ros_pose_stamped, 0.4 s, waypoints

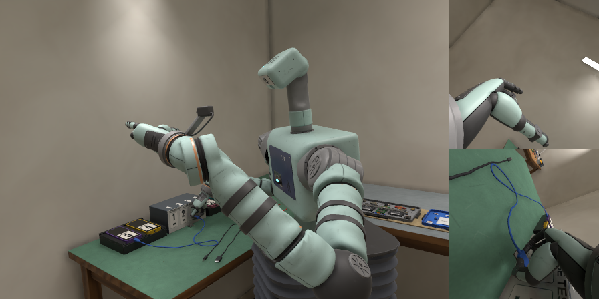R 320 -465 29, 22 -23 -95, 74 67 0, 6, tips 15 26 90, 15 51 91, 5 38 53. L 453 215 496, -7 -100 5, -98 6 -21, 61, tips 13 11 103, 13 -89 104, 5 -37 63. Base. Camera 431 951 566, -17 -97 -17, -98 18 -5
right_pose: {position: {x: 0.3197, y: -0.4654, z: 0.0288}, orientation: {x: 0.401, y: 0.902, z: -0.063, w: 0.149}}
right_gripper: {position: 0.0061}
right_thumb: {thumb_x: 0.0153, thumb_y: 0.0257, thumb_z: 0.0905}
right_index: {index_x: 0.0150, index_y: 0.0510, index_z: 0.0915}
right_middle: {middle_x: 0.0054, middle_y: 0.0378, middle_z: 0.0529}
left_pose: {position: {x: 0.4526, y: 0.2147, z: 0.4958}, orientation: {x: 0.415, y: -0.550, z: 0.546, w: 0.476}}
left_gripper: {position: 0.0608}
left_thumb: {thumb_x: 0.0127, thumb_y: 0.0106, thumb_z: 0.1032}
left_index: {index_x: 0.0131, index_y: -0.0888, index_z: 0.1039}
left_middle: {middle_x: 0.0049, middle_y: -0.0368, middle_z: 0.0628}
base: {forward: 0.0000, left: 0.0000, turn_left: 0.000}

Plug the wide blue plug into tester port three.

right_pose: {position: {x: 0.3215, y: -0.4676, z: 0.0274}, orientation: {x: 0.392, y: 0.905, z: -0.069, w: 0.148}}
right_gripper: {position: 0.0000}
right_thumb: {thumb_x: 0.0152, thumb_y: 0.0366, thumb_z: 0.0854}
right_index: {index_x: 0.0171, index_y: 0.0404, index_z: 0.0855}
right_middle: {middle_x: 0.0054, middle_y: 0.0377, middle_z: 0.0529}
left_pose: {position: {x: 0.4527, y: 0.2146, z: 0.4959}, orientation: {x: 0.415, y: -0.550, z: 0.546, w: 0.476}}
left_gripper: {position: 0.0605}
left_thumb: {thumb_x: 0.0127, thumb_y: 0.0102, thumb_z: 0.1033}
left_index: {index_x: 0.0138, index_y: -0.0890, index_z: 0.1043}
left_middle: {middle_x: 0.0048, middle_y: -0.0362, middle_z: 0.0633}
